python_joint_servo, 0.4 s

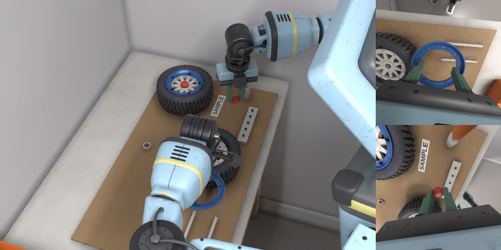R joints 101 30 -91 73 -92 86 -95, 576 -205 125, 1 0 -100, -67 -74 -1, 25. L joints 100 29 -91 99 -95 88 -99, 463 111 118, -1 1 -100, -19 98 1, 67. Torso joints 488. Base. Camera 43 627 1078, 45 -51 -74, -78 -63 -4
right.servo_j([1.770, 0.528, -1.594, 1.280, -1.604, 1.502, -1.655])
right.gripper.move(0.025)
left.servo_j([1.737, 0.507, -1.587, 1.731, -1.651, 1.533, -1.729])
left.gripper.move(0.067)
torso.move(0.488)
base.move(0.000, 0.000, 0.000)

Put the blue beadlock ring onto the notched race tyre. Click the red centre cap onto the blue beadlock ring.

right.servo_j([1.776, 0.590, -1.586, 1.248, -1.598, 1.511, -1.748])
right.gripper.move(0.000)
left.servo_j([1.737, 0.196, -1.573, 1.333, -1.650, 1.537, -1.715])
left.gripper.move(0.070)
